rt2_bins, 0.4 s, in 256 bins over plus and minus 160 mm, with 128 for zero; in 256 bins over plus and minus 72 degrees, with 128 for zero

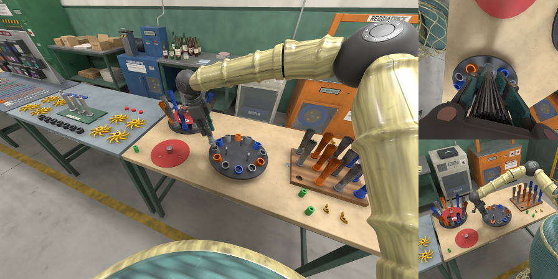R 663 189 189, 6 -31 -95, 100 2 5, 26. Base. Camera 131 24 628, 72 21 -67, 28 -96 0

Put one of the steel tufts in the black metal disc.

0 129 121 109 128 128 128 255 128 128 128
